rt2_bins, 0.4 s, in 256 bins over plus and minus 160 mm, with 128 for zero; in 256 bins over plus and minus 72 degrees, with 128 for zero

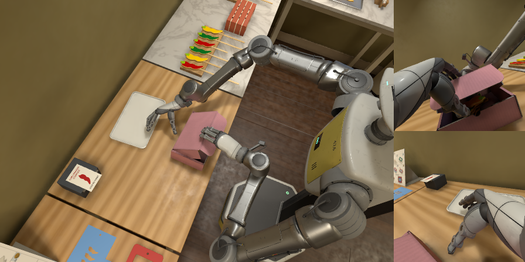R 730 22 58, -16 65 -74, 97 24 0, 104, tips 9 -10 133, 25 112 135, 7 112 136, -11 113 131. L 496 10 152, 55 -31 -78, -81 2 -58, 86, tips 10 1 134, 25 -102 136, 7 -102 135, -11 -102 132. Base. Camera 469 557 1145, 9 -48 -87, -92 -37 11

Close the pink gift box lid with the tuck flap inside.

0 128 128 128 128 128 128 0 128 128 128 128 128 128 128 128 128 128 128 128 113 129 154 129 129 128 72 129 124 128 128 134 128 128 133 128 128 132 128 128 128 128
